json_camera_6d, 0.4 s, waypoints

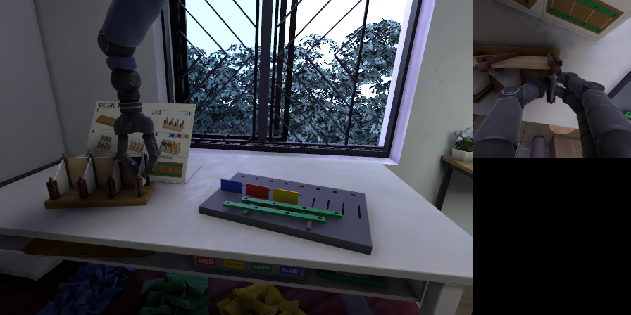R -292 38 764, 4 95 31, 100 -6 4, 0, tips 0 -12 177, 15 10 178, -15 11 178. Base. Camera 367, 1 -95 -31
{"arm": {"position": [-0.292, 0.038, 0.764], "rotation": [-0.061, -0.303, 0.951, 0.997, -0.060, 0.045], "gripper": 0.000, "thumb": [0.000, -0.012, 0.177], "index": [0.015, 0.010, 0.178], "middle": [-0.015, 0.011, 0.178]}, "base": [0.000, 0.000, 0.000]}

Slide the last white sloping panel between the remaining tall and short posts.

{"arm": {"position": [-0.292, 0.054, 0.769], "rotation": [-0.061, -0.306, 0.950, 0.997, -0.060, 0.045], "gripper": 0.000, "thumb": [0.000, -0.005, 0.174], "index": [0.015, 0.005, 0.177], "middle": [-0.015, 0.007, 0.177]}, "base": [0.000, 0.000, 0.001]}
